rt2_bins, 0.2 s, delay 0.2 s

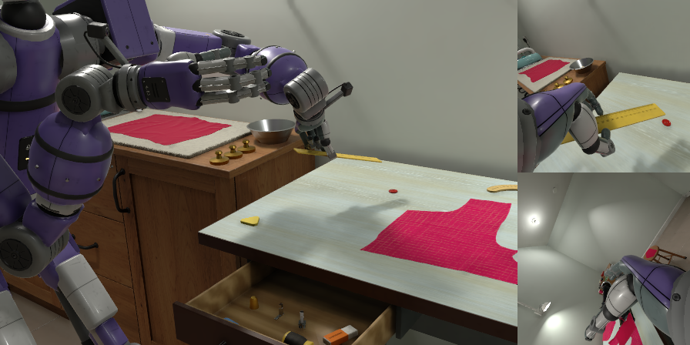R 515 55 408, 44 89 13, 90 -44 -4, 96, tips 15 -12 123, 21 106 124, 4 106 125, -13 107 122. L 356 539 110, 22 27 -94, 78 -63 0, 18, tips 17 -22 107, 17 -66 108, 6 -44 68, -10 -41 60. Camera 1034 -572 524, -59 74 -33, 79 61 -5

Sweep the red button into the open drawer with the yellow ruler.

0 128 128 128 128 128 128 0 128 128 128 128 128 128 128 128 128 128 128 128 128 128 128 128 128 128 215 128 128 128 128 128 128 128 128 128 128 128 128
